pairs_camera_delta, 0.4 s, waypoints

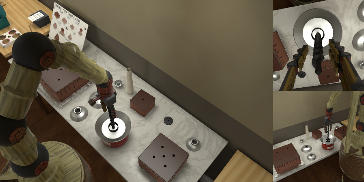R -139 110 1272, 2 58 81, -63 -62 47, 52. Base. Camera 1356, -2 -60 -80

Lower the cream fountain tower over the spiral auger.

position x=-2 y=-67 z=-88 rotation rx=-0.1 ry=+0.0 rz=+0.0 | base forward=+0 left=+0 turn_left=+0.0
